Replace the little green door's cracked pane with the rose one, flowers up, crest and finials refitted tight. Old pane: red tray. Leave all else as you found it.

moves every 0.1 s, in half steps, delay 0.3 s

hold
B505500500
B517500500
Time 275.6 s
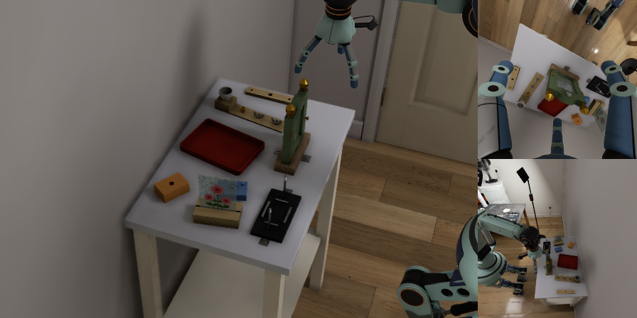C543 R563761624500600500461500408142t500418647i571541647m429541647e632688572

B528500501
B530500501
B520500500
hold
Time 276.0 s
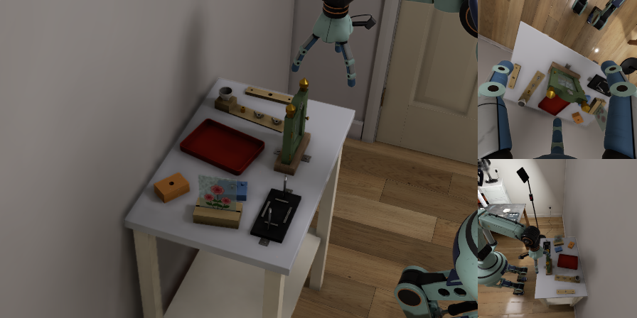C543 R560761626500600501461500408142t500418647i571541647m429541647e629688573

hold
hold
hold
hold
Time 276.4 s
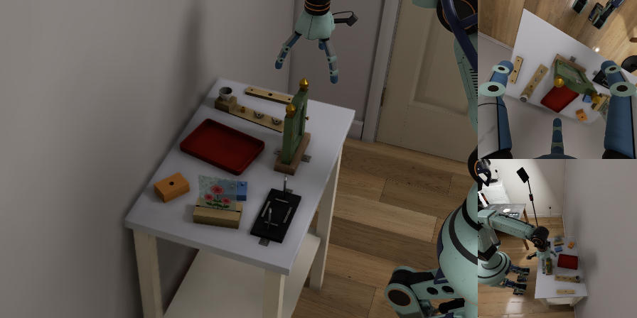C543 R552761629500600500461500408142t500418647i571541647m429541647e621688577

hold
R502500499500502500500t500501500i499500500m501500500
R500498500500510500500t500512500i490494500m510494500
R500496500500520500500
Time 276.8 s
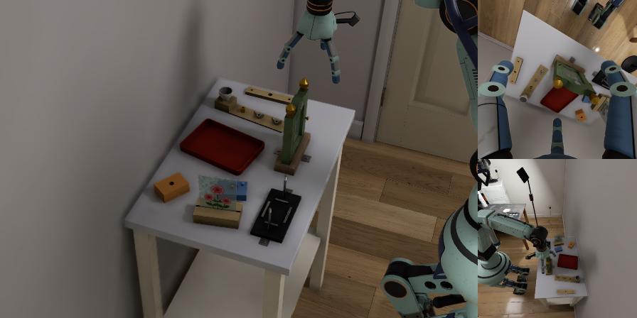C543 R553761628500600500461500408142t500418647i571541647m429541647e621688576

R501494502500538500500t500510499i491495499m509495499
R501494502500554500500t500507499i491495499m509495499
R503494500500564500500t500506500i490494500m510494500
R503494500500566500500t500505500i490494500m510494500
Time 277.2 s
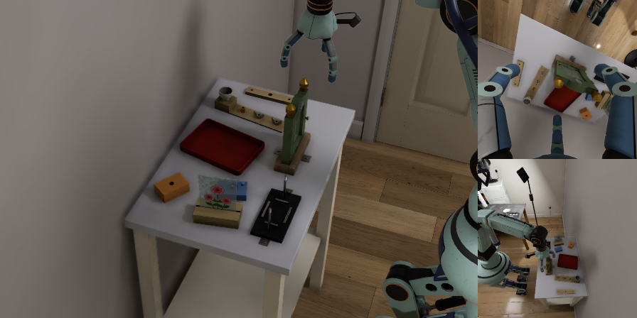C543 R553761628500600500450500413125t500429647i561535647m439535647e621688576

R503496500500568500500t500506500i495497500m505497500
R504496502500568500500t500507500i496498500m504498500
R504496502500568500500t500503500i499499500m501499500
R504496502500568500500t500506501i486492499m514492499
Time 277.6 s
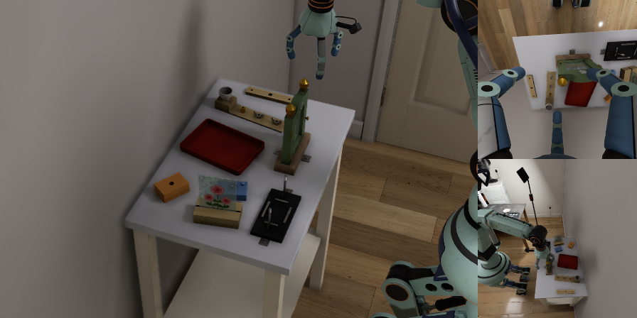C543 R553760629500600500416500446102t500437647i550529647m450529647e622688576

R504496502500564500500t500502500i499499500m501499500
R506498500498558501500t500505500i495497500m505497500
R506500500498544501500t500501499i506503500m494503500
R503500500500526500500
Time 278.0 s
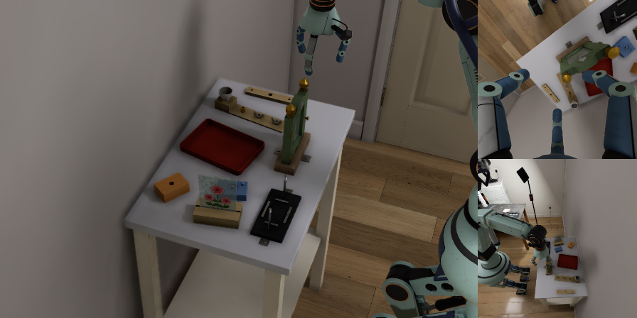C543 R554759629500600500400500494086t500444647i542524646m458524646e622688576

R502500499t500499500
hold
R500500500500500500500
hold
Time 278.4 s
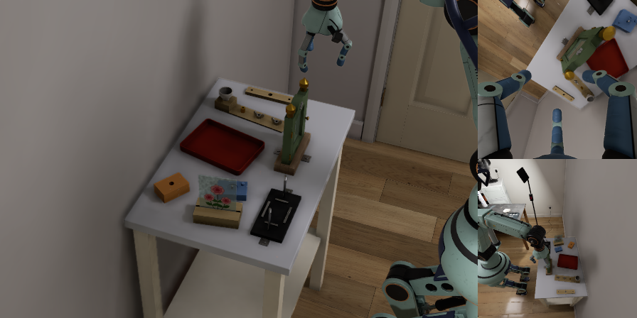C543 R555759629500600500403500523091t500446646i546526646m454526646e623687575

R500500500500502500500t500507500i494497500m506497500
R497502500500514500500t500513500i489494500m511494500
R493502498500532500500t500512500i489494500m511494500
R490504498500556500500t500512500i489494500m511494500
R492504499499576498500t500512500i490494500m510494500
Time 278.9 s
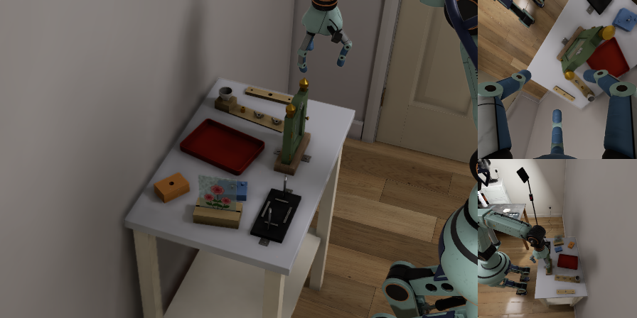C543 R555759629500600500403500524090t500447647i546526646m454526646e623687575

R492506499499586498500t500512500i490494500m510494500
R492506499500592500500t500512500i490494500m510494500
R492506499501594502500t500504499i496498499m504498499
R493506498500594500500t500515494i481490492m519490492
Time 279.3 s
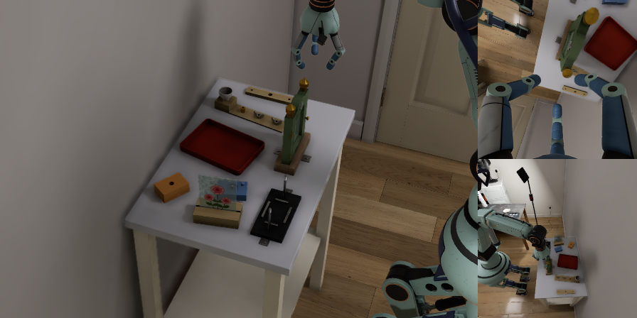C543 R554759629500600500420500559058t500464647i533519646m467519646e622688576

R493506498500594500500t500504499i495497499m505498499
R492506499500594500500t500514495i483490492m517490492
R493508498498594501500t500494503i505503504m495503504
R493508498498594501500t500505499i493496498m507496498
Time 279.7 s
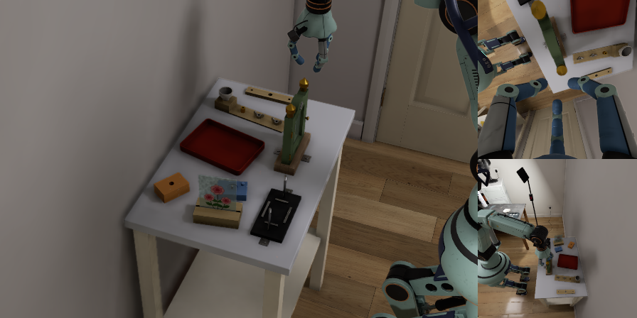C543 R552761628500600500477500597032t500476645i521512644m479512644e621688577

R493508498500596500500t500492504i509505505m491505505
R493508498500594500500i507504503m493504503
R494508500500594500500
R494508500500594500500
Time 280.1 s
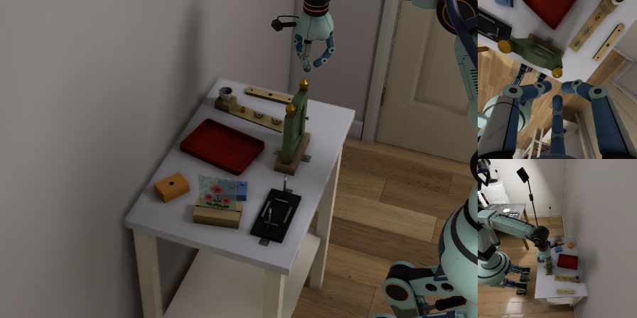C543 R550762628500600500546500589018t500481644i514508644m486508644e620689577

R494510500500594500500t500499500
R497510500500592500500
R497510500499590498500
R499510498499584498500
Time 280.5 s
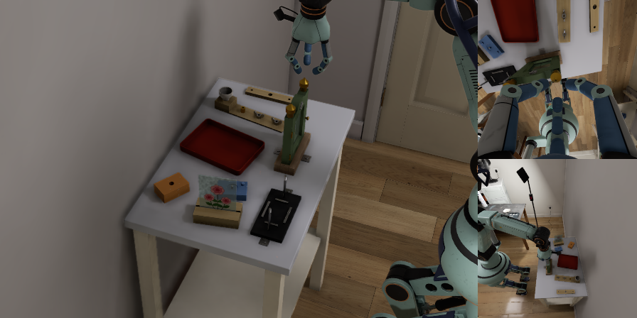C543 R549764628500600500593500537031t500476647i520512646m480512646e619689578

R499510498500560500500
R500508500500536500500
R500504500500516500500
hold
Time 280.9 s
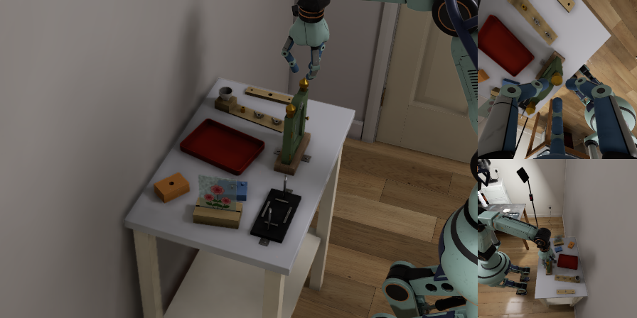C543 R548766628500600500596500471032t500475647i521512646m479512646e618690578

hold
R500506500
R500514500502500499500
R498526501
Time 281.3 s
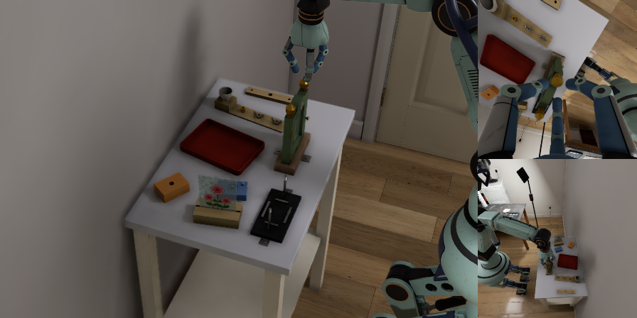C543 R548767628500600500590500456032t500475647i521512646m479512646e618690578

R498534501
R500532500
R502522499t500505500i496498500m504497500
R499512498
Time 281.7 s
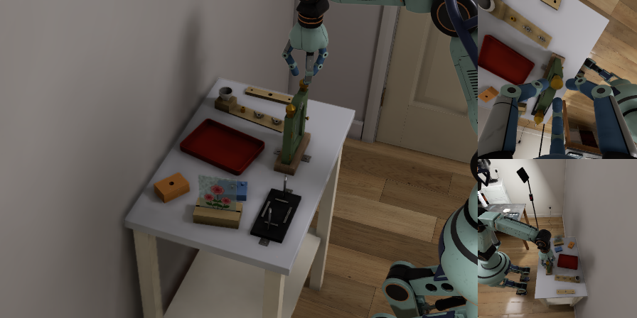C543 R548771628501600501590500456032t500475647i521512646m479512646e617690578

Rt500505500i496498500m504497500
R500502500t500505500i496497500m504498500
Rt500505500i496497500m504498500
Rt500501500i499499500m501500500
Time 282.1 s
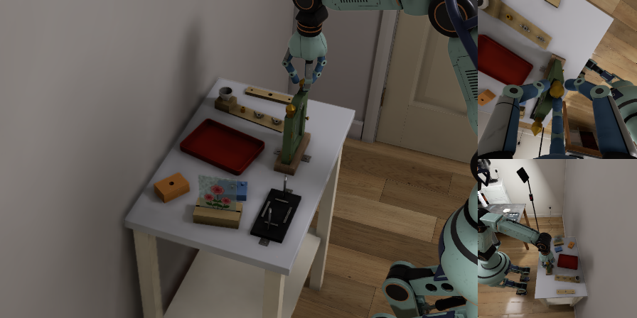C543 R548776628501600501590500456026t500479647i518511647m482510647e616691579

Rt500504498i495497497m506497497
R500502500500496500500t500508495i490494494m510494494
R500500500500472500500t500510495i487493493m513492493
R500500500500444500500i488493494
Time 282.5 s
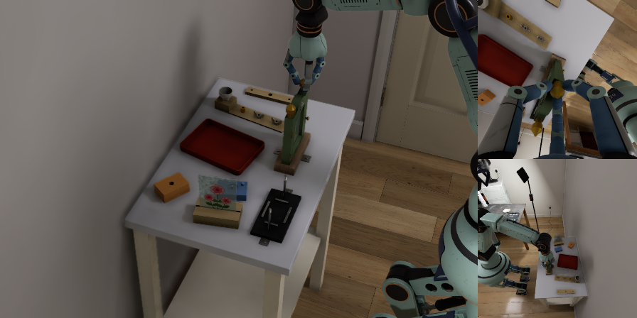C543 R548776628500600501590500456021t500482647i516509647m484509647e616691579

R500500500500418500500i489493494m513494494
R500498500500404500500
R500498500500410500500
R500500500500430500500
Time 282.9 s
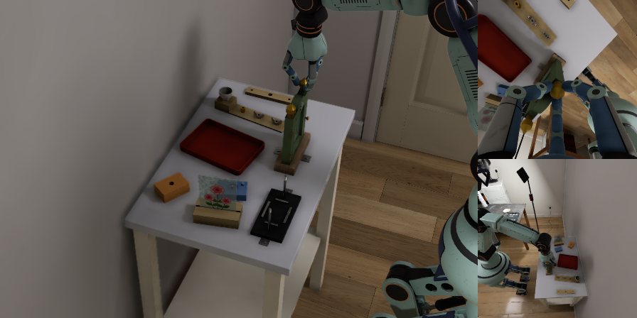C543 R548776628500600501599500484019t500483646i515509646m484508646e616691579

R500500500500460500500
hold
hold
hold
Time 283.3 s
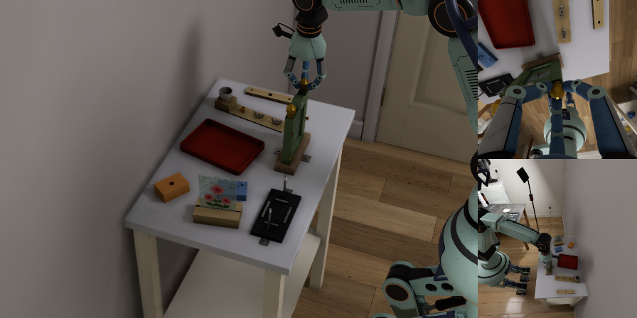C543 R548776628500600501591499541019t500483646i515509646m484508646e616691579

R500500500500474500500
R500500500500442500500
R500500500500416500500
R501498502500400500500
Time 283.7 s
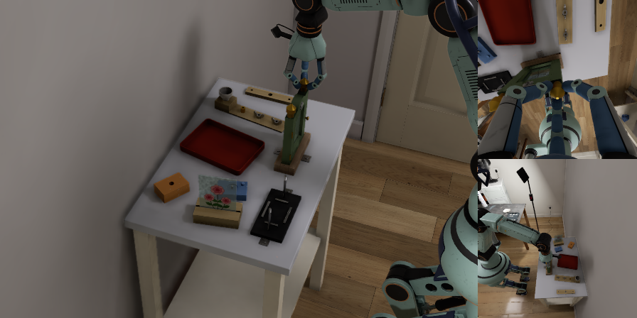C543 R548776628500600501589499546019t500483646i515509646m484508646e616691579

R501498502500394500500
R500500500500392500500
R500500500500390500500
R500500500499388498500
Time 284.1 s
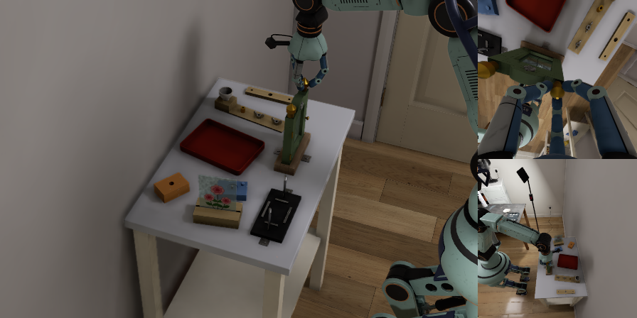C543 R548776628500600501541499591019t500483646i515509646m484508646e616691579

R500500500499390498500
R500500500500392500500
R500500500500390500500
R500498500500388500500
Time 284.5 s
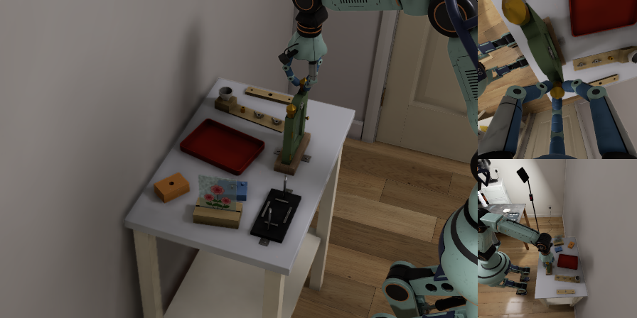C543 R548776628501600500461500592019t500483646i515509646m484508646e616691579

R500500500500390500500
R500500500500390500500
R500498500499390498500
R500500500499392498500
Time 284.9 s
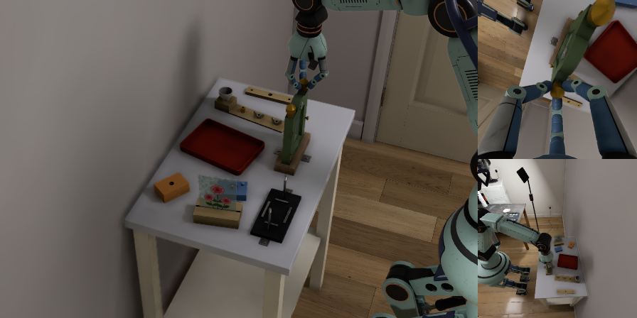C543 R548776628500600500406500533019t500483646i515509646m484508646e616691579

R500500500500392500500
R500500500500392500500
R500500500500390500500
R500500500500390500500
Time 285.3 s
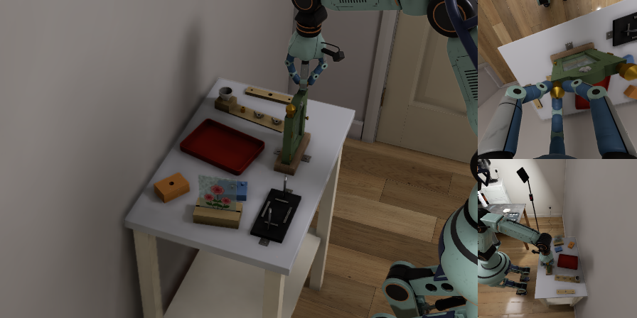C543 R548776628501600500411501454019t500483646i515509646m484508646e616691579

R500500500500390500500
R500500500500390500500
R500500500500392500500
R500498500500392500500
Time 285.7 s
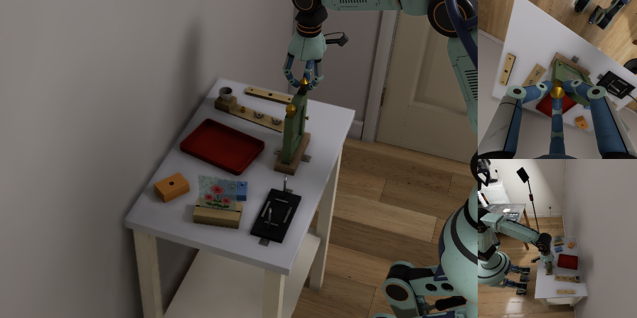C543 R548776628501600500475501403019t500483646i515509646m484508646e616691579

R500500500500410500500
R500500500500430500500t500507497i492495496m510495495
R502500499500462500500t500502499i497498499m503498499
R500500500500494500500t500499500i501501500m499501500
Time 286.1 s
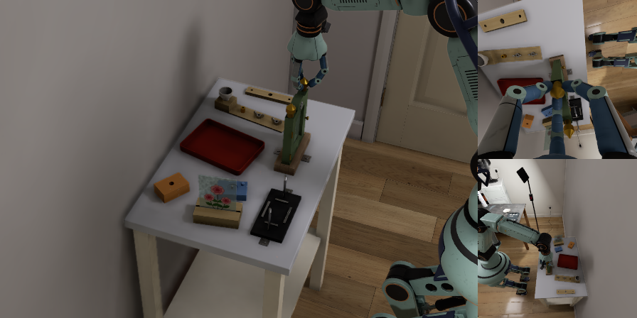C543 R548776628501600500552500415019t500483646i515509646m484508646e616691579

R500500500500530500500t500497500i503502500m497502500
R500500500500558500500t500497500i503502500m497502500
R500500500500584500500
R500500500500602500500t500498500
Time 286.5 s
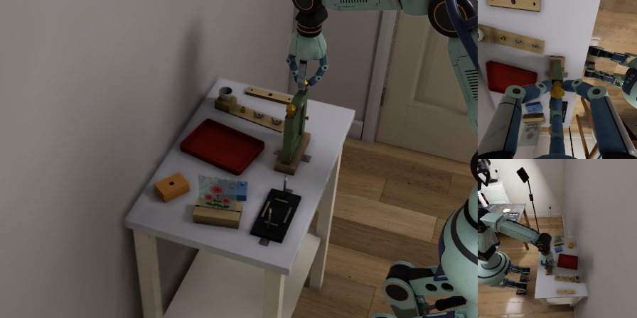C543 R548776628501600501567500426022t500481647i516509646m483509647e616691579

R500500500500610500500
R500500500500610500500i501500500
R500500500500612500500
R500500500500610500500m500501500
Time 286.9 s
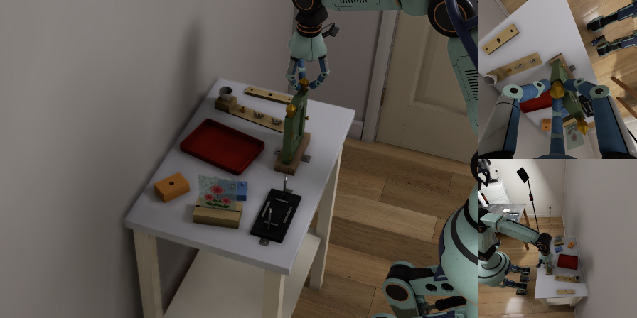C543 R548776628501600500508500400028t500478647i519511646m481511647e616691579

R500500500500610500500
R500500500500610500500
R500500500500612500500
R500500500500608500500
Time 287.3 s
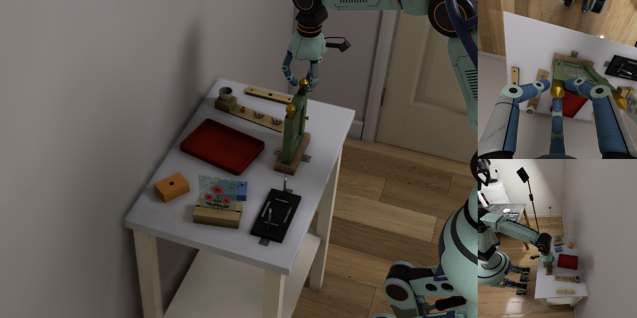C543 R548776628500600500432501427028t500478646i519511647m481511647e616691579

R500500500500610500500
R500500500500612500500
R500500500500612500500
R500500500500610500500
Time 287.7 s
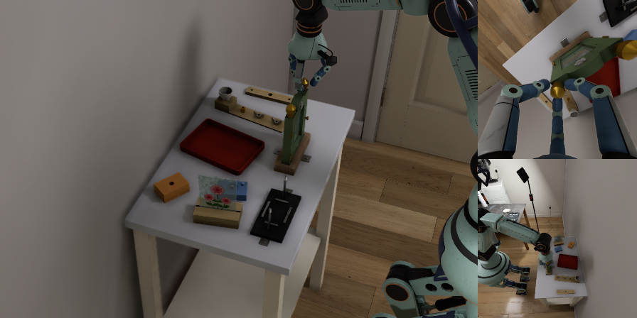C543 R548776628500600500400500502029t500478646i519511647m481512647e616691579

R500500500500610500500
R500500500500610500500
R500500500500610500500
R500500500500610500500
